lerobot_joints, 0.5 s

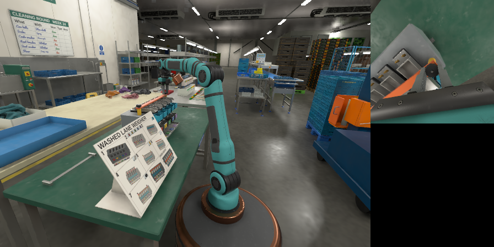R joints -20 14 77 0 89 165, 756 248 264, 1 0 -100, 58 -82 1, 29. Base. Camera -708 437 531, 91 -23 -34, -24 -97 2
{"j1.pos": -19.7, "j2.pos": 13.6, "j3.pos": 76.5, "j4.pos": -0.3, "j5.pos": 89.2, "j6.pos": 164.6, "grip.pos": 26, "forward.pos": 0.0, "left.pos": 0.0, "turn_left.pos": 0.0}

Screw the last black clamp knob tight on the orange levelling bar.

{"j1.pos": -19.6, "j2.pos": 13.7, "j3.pos": 76.2, "j4.pos": 0.1, "j5.pos": 89.6, "j6.pos": 164.9, "grip.pos": 40, "forward.pos": 0.1, "left.pos": -0.1, "turn_left.pos": 0.0}
